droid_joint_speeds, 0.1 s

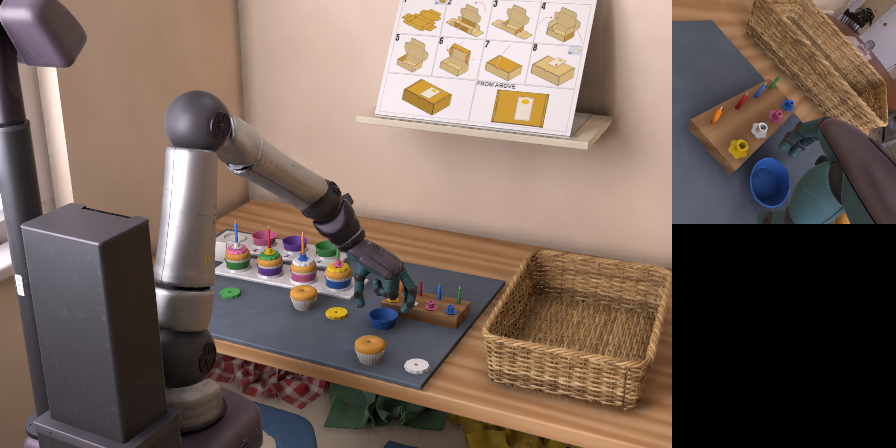R joints -6 18 -13 108 -43 46 95, 498 -135 56, 0 0 -100, 30 -95 0, 69, tips 15 5 124, 24 89 126, 6 89 126, -10 41 66, -21 39 60. Torso joints 521. Camera -892 -821 830, 81 46 -37, 49 -87 -2

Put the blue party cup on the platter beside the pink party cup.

[0.00, 0.09, 0.00, 0.03, -0.06, -0.09, 0.11, 0.30, 0.000, 0.032, -0.008, 0.000, -0.021, 0.000, 0.000, -0.026, -0.001, 0.000, 0.000, 0.000, 0.000, 0.000, 0.000, 0.000]
